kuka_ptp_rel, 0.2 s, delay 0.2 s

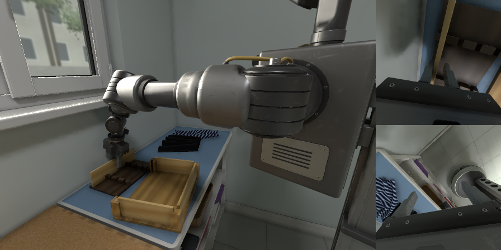R joints 135 64 -132 124 -79 15 55, 399 -437 211, 0 0 -100, -100 0 0, 110. L joints 92 14 -125 46 -59 15 -120, 717 289 53, 18 7 -98, -91 -36 -19, 25. Torso joints 704. Base. Camera -36 549 456, 68 -67 -29, -70 -71 -2

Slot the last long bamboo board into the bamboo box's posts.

L: PTP_REL {A1 -0.03, A2 -0.04, A3 -0.02, A4 -0.11, A5 0.01, A6 0.06, A7 -0.04}
L: GRIP(0.0)
